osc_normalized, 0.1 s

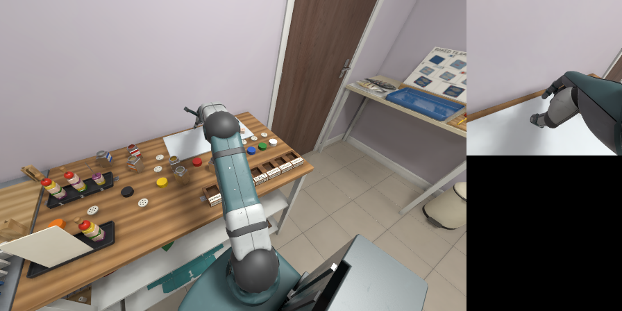R 779 -300 944, 50 26 -83, 47 -88 0, 26, tips 15 18 125, 15 75 125, 6 44 75. Base. Head -42 44. Camera 1 118 1521, 54 -48 -69, -67 -74 0

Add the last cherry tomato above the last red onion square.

[0.003, -0.139, -0.024, 0.011, 0.001, -0.048, 0.46, 0.000, 0.000, 0.000, 0.000, 0.000, 0.000, 0.000, 0.000, 0.000, 0.000, 0.000, 0.000, 0.000, 0.000]
